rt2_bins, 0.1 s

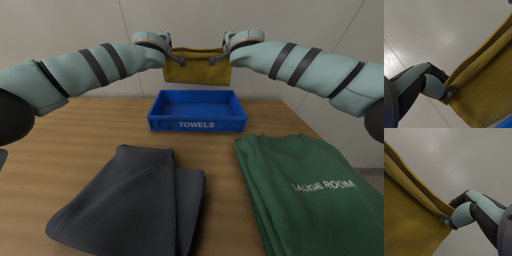R 850 -124 277, 77 -2 -64, 64 -1 77, 5, tips 10 30 104, 18 47 106, 4 48 107. L 848 89 274, 77 -2 -64, -64 1 -77, 4, tips 13 -32 103, 18 -50 106, 3 -49 106. Base. Head 0 18. Camera 289 0 372, 77 0 -64, 0 -100 0

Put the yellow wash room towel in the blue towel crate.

0 137 128 121 128 127 128 255 128 128 128 128 128 128 128 128 128 136 128 120 128 127 128 255 128 128 128 128 128 128 128 128 128 128 128 128 128 128
